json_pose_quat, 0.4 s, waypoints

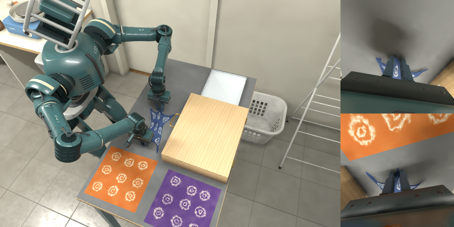R 413 -130 13, 0 9 -100, -100 0 0, 15. L 398 96 13, 1 -7 -100, 100 10 0, 18. Base. Camera 827 -661 1091, -27 55 -79, 92 38 -5
{"right": {"position": [0.413, -0.130, 0.013], "rotation": [0.032, -0.706, 0.706, 0.032], "gripper": 0.015}, "left": {"position": [0.398, 0.096, 0.013], "rotation": [0.026, 0.671, 0.741, -0.024], "gripper": 0.018}, "base": [0.000, 0.000, 0.000]}

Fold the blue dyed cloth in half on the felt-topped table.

{"right": {"position": [0.414, -0.129, 0.011], "rotation": [0.033, -0.707, 0.706, 0.034], "gripper": 0.012}, "left": {"position": [0.398, 0.096, 0.011], "rotation": [0.028, 0.671, 0.740, -0.025], "gripper": 0.016}}
